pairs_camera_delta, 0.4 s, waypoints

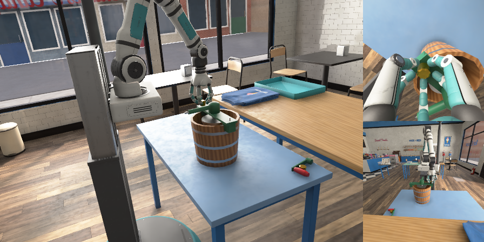R 109 -104 1373, 10 92 37, 26 33 -91, 39, tips 0 -27 146, 26 -9 146, 17 23 146, -16 22 146, -25 -8 146. Base. Camera 1412, -10 -92 -37

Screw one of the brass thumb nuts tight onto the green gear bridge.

position x=-1 y=+0 z=+0 rotation rx=-4.8 ry=-44.9 rz=-17.8 grip=+1 thumb thumb_x=+0 thumb_y=+0 thumb_z=+0 index index_x=+1 index_y=+0 index_z=+0 middle middle_x=+0 middle_y=+0 middle_z=+1 ring ring_x=-1 ring_y=+1 ring_z=+0 little little_x=-1 little_y=+0 little_z=+1 | base forward=+0 left=+0 turn_left=+0.0
